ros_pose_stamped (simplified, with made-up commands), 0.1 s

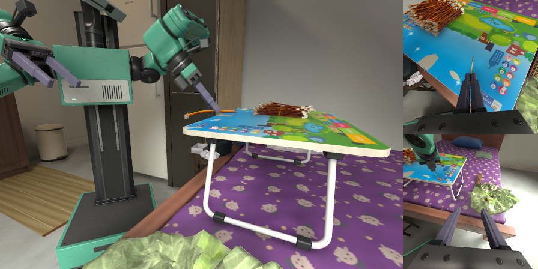R 458 -20 850, 50 65 -57, 79 -61 0, 50. L 459 345 783, 8 64 -76, 99 -12 0, 2. Camera 962 119 835, -91 33 -23, 34 94 0
right_pose: {position: {x: 0.4585, y: -0.0197, z: 0.8504}, orientation: {x: -0.797, y: -0.390, z: -0.415, w: 0.203}}
right_gripper: {position: 0.0500}
left_pose: {position: {x: 0.4593, y: 0.3451, z: 0.7827}, orientation: {x: -0.702, y: -0.623, z: -0.258, w: 0.230}}
left_gripper: {position: 0.0019}

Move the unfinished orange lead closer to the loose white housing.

right_pose: {position: {x: 0.4587, y: -0.0194, z: 0.8501}, orientation: {x: -0.796, y: -0.390, z: -0.415, w: 0.203}}
left_pose: {position: {x: 0.4599, y: 0.3308, z: 0.7699}, orientation: {x: -0.679, y: -0.648, z: -0.251, w: 0.235}}
left_gripper: {position: 0.0000}
